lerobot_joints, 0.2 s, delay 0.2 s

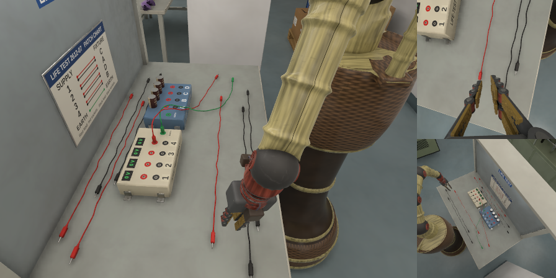R joints -61 44 36 68 -25 37 -20, 397 517 120, 20 -17 -96, -96 -23 -16, 22. Torso joints 414. Base. Camera 435 872 730, 5 -73 -68, -100 -7 0
{"j1.pos": -61.1, "j2.pos": 44.5, "j3.pos": 35.6, "j4.pos": 68.2, "j5.pos": -25.3, "j6.pos": 37.2, "j7.pos": -20.0, "grip.pos": 17, "t1.pos": 413.9, "forward.pos": 0.0, "left.pos": 0.0, "turn_left.pos": 0.0}

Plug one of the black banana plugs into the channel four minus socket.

{"j1.pos": -61.5, "j2.pos": 48.7, "j3.pos": 33.3, "j4.pos": 65.0, "j5.pos": -4.1, "j6.pos": 30.8, "j7.pos": -29.3, "grip.pos": 17, "t1.pos": 413.9, "forward.pos": 0.0, "left.pos": 0.0, "turn_left.pos": 0.0}
